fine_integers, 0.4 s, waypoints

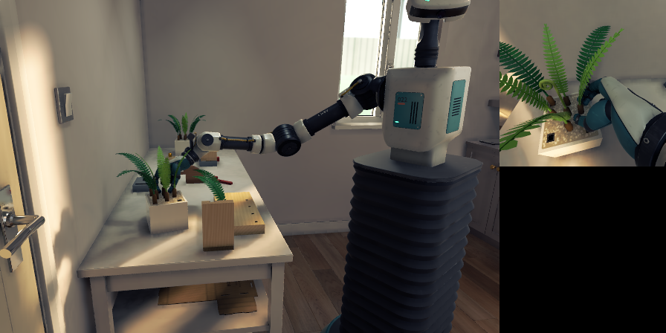R 626 -568 881, 48 45 -75, 70 -72 2, 26, tips 15 26 124, 24 67 126, 6 67 125, -10 40 61, -21 39 55. Base. Camera 1123 492 1269, -62 -74 -26, -77 64 1
62566,-56766,88143,-25241,-10348,-9559,2591,1510,2644,12432,2374,6721,12558,574,6750,12520,-999,4016,6061,-2130,3879,5515,0,0,0

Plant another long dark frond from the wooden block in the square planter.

60055,-59081,91480,-25179,-10466,-9591,2523,1516,2683,12447,2378,6679,12553,573,6717,12526,-1006,4025,6455,-2104,3885,5925,-2,-19,-1
